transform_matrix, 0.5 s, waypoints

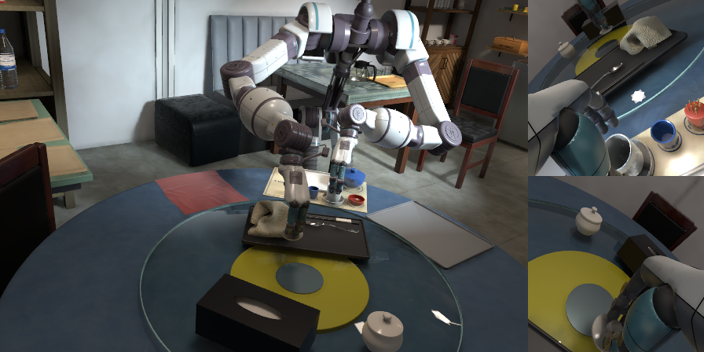R 938 -417 131, 0 -1 -100, 99 -14 0, 14, tips 22 34 153, 29 70 155, 6 68 155. L 561 -171 79, 1 0 -100, -94 34 -1, 77, tips 21 -9 153, 30 -106 155, 6 -106 155. Base. Camera 1977 -734 794, -88 19 -43, 16 98 9
right matrix: 0.140 0.990 0.000 0.938 0.990 -0.140 -0.005 -0.417 -0.005 0.001 -1.000 0.131; gripper: 0.014; thumb: 0.022 0.034 0.153; index: 0.029 0.070 0.155; middle: 0.006 0.068 0.155
left matrix: -0.337 -0.942 0.008 0.561 -0.942 0.337 -0.005 -0.171 0.001 -0.009 -1.000 0.079; gripper: 0.077; thumb: 0.021 -0.009 0.153; index: 0.030 -0.106 0.155; middle: 0.006 -0.106 0.155
base: 0.000 0.000 0.000

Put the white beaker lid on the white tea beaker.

right matrix: 0.140 0.990 0.001 0.938 0.990 -0.140 -0.005 -0.417 -0.005 0.001 -1.000 0.132; gripper: 0.000; thumb: 0.024 0.045 0.151; index: 0.029 0.060 0.152
left matrix: -0.321 -0.947 0.009 0.567 -0.947 0.321 -0.005 -0.148 0.002 -0.010 -1.000 0.124; gripper: 0.078; thumb: 0.022 -0.008 0.153; middle: 0.006 -0.107 0.155
